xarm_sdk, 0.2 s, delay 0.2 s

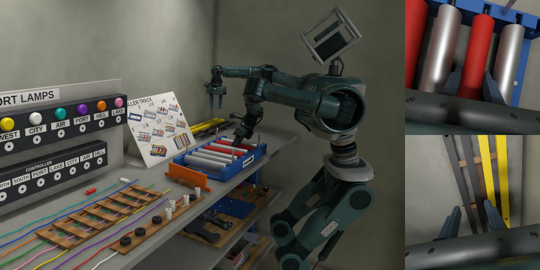R 528 -550 971, 0 0 -100, 90 -43 0, 44. L 411 -122 860, 39 -19 -90, -43 -90 0, 37. Base. Camera 449 1520 1365, 7 -96 -27, -100 -8 4
right.set_servo_cartesian([528.2, -550.4, 970.7, -179.8, 0.1, 64.5])
right.set_gripper_position(341)
left.set_servo_cartesian([411.2, -122.2, 860.4, 179.9, -25.8, -25.6])
left.set_gripper_position(287)
base.move(0.0, 0.0, 0.0)

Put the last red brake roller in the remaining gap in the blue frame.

right.set_servo_cartesian([527.8, -550.4, 971.0, -179.8, 0.1, 64.5])
left.set_servo_cartesian([410.9, -121.3, 859.4, 180.0, -25.8, -25.6])
left.set_gripper_position(403)
base.move(0.1, 0.1, 0.0)
